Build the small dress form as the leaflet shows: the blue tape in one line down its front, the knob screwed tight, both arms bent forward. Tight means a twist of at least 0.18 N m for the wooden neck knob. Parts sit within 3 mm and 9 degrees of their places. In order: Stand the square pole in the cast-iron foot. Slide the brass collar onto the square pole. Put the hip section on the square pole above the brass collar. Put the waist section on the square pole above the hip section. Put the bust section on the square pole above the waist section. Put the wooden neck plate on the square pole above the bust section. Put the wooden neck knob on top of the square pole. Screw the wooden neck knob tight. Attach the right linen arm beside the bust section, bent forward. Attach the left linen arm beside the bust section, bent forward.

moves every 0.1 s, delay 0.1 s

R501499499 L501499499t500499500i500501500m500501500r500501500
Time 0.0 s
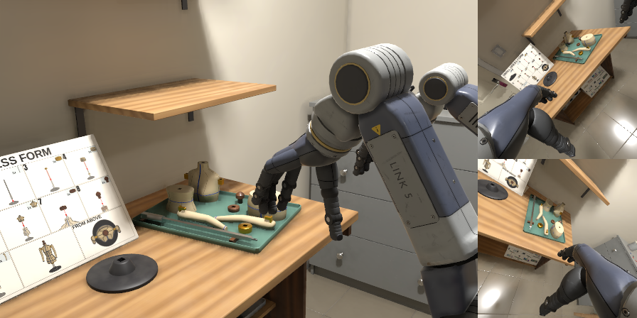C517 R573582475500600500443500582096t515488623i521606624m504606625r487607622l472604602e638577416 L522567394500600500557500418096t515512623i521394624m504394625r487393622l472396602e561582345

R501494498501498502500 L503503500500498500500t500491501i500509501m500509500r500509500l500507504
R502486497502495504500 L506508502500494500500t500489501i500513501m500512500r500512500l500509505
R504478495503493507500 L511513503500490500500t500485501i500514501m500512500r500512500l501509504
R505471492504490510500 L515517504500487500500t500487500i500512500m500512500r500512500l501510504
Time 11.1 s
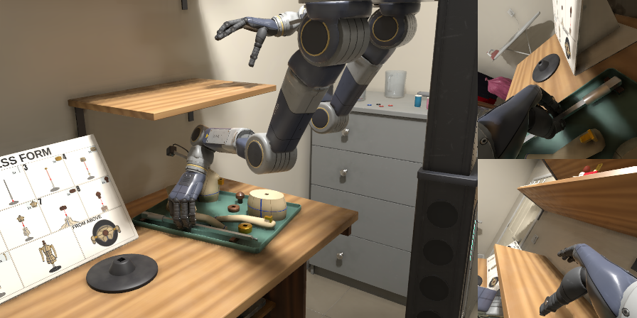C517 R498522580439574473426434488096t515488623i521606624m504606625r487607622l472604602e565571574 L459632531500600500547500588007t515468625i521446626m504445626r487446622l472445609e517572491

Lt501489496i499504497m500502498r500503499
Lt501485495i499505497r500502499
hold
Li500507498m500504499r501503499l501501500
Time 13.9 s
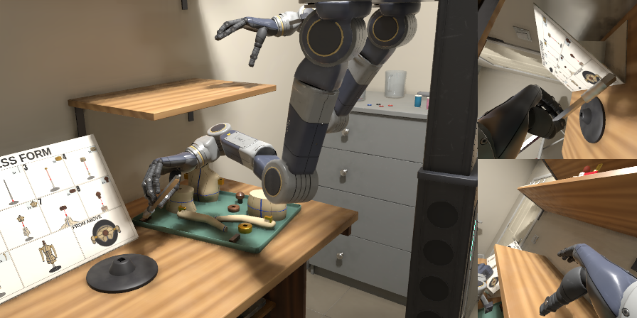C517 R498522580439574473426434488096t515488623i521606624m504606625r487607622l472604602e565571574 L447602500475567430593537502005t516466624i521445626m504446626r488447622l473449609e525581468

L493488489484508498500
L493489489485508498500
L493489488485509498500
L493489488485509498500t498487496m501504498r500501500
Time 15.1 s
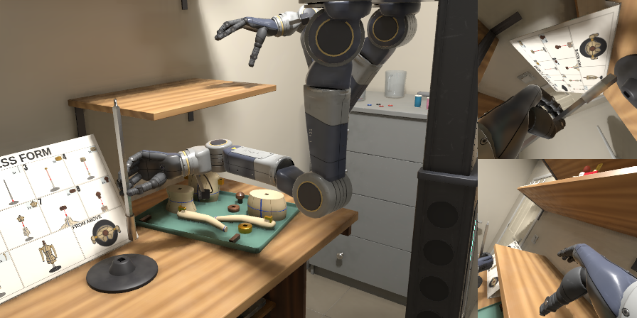C517 R498522580439574473426434488096t515488623i521606624m504606625r487607622l472604602e565571574 L435590484445515418584507446005t515466624i521446626m505446626r487447622l473449609e543584459

L492503486487508497500
L494504489489507498500
L496503492492505498500
L498502495
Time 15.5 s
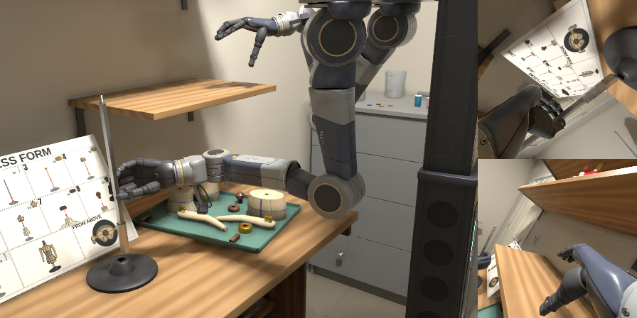C517 R498522580439574473426434488096t515488623i521606624m504606625r487607622l472604602e565571574 L431591479437504422578493437005t515466624i521446626m505446626r487447622l473449609e548583459

L500500498
hold
hold
hold
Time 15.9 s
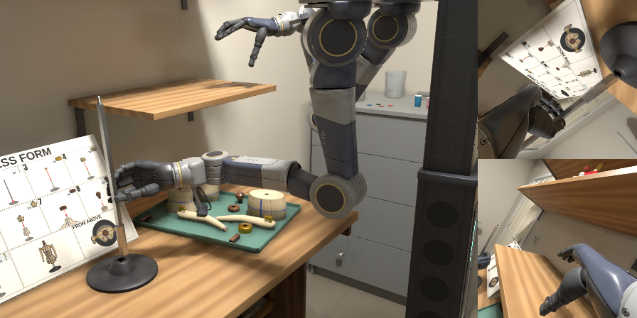C517 R498522580439574473426434488096t515488623i521606624m504606625r487607622l472604602e565571574 L431591479437504422577493437005t515466624i521446626m505446626r487447622l473449609e548583459

hold
L500501500499501501500
L500503501498502502500
L501504501499502502500
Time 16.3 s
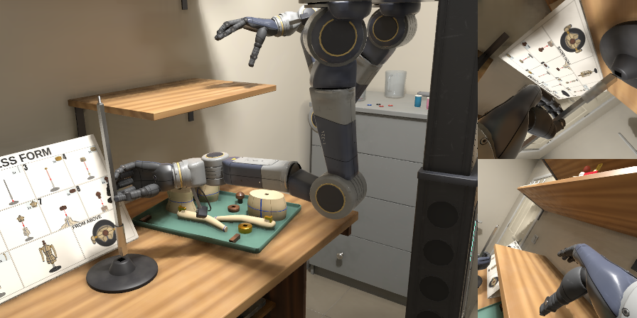C517 R498522580439574473426434488096t515488623i521606624m504606625r487607622l472604602e565571574 L431592479436502423577493436005t515466624i521446626m505446626r487447622l473449609e548583459

L501503501499502502500
L501504500
L501506500
L501507500
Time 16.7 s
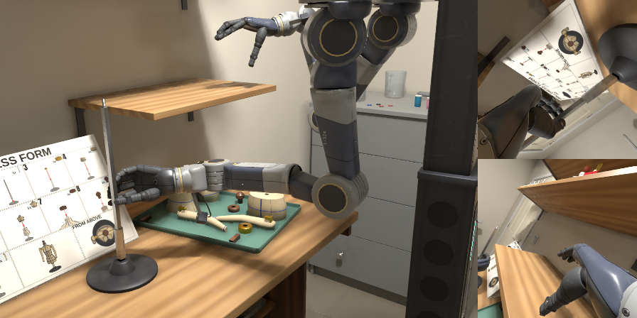C517 R498522580439574473426434488096t515488623i521606624m504606625r487607622l472604602e565571574 L431594479435500424576493435005t515466624i521446626m505446626r487447622l473449609e549583459

L500507500
hold
L501504499t502487496m500503498r500502499
hold
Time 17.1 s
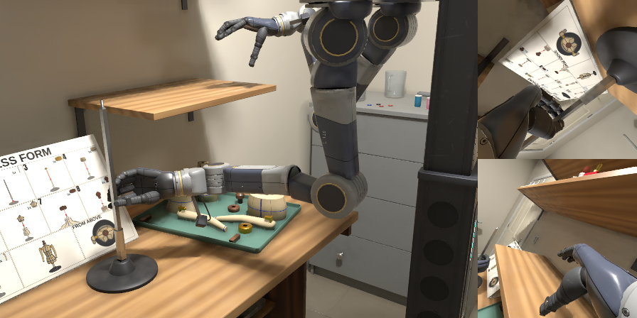C517 R499522580438574473426434488096t515488623i521606624m504606625r487607622l472604602e565571574 L431595480435499424576494435005t512466624i521446626m505446625r487447622l473449609e549583459

Lt504487496
hold
L502499500
L503495500t505486496m500503499
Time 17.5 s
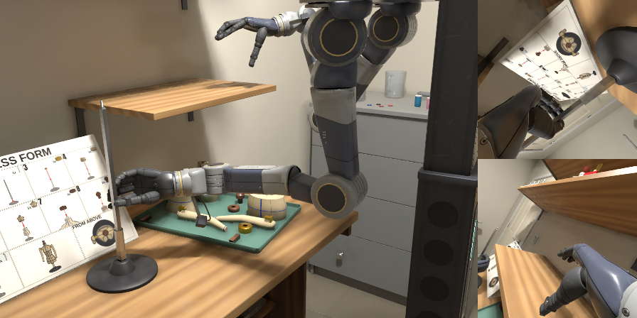C517 R498522580439574473426434488096t515488623i521606624m504606625r487607622l472604602e565571574 L431595480435500424576494435006t512466624i521446626m504446625r487447622l473449609e549583459

L502495500
hold
hold
L501498499
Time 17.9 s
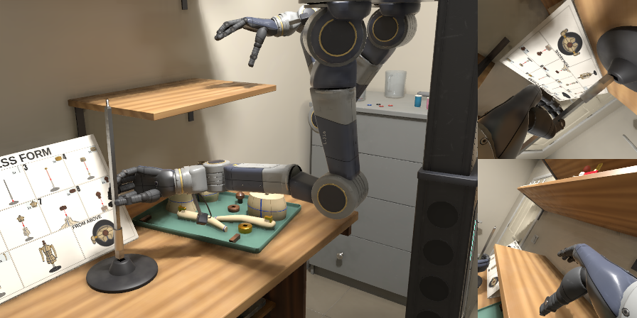C517 R498522580439574473426434488096t515488623i521606624m504606625r487607622l472604602e565571574 L431594480435500424576493435005t514466624i521445626m504446625r487447622l473449609e549583459

hold
hold
L501498499499500499500
L501498499499500498500
L501498499499500498500
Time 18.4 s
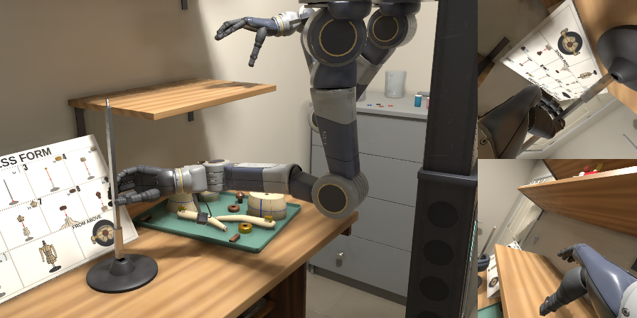C517 R498522580439574473426434488096t515488623i521606624m504606625r487607622l472604602e565571574 L431593480435500424576492435005t514466624i521445626m504446625r487447622l473449609e549583459

L500498499499500498500
L500501499
L501505499
L501507500
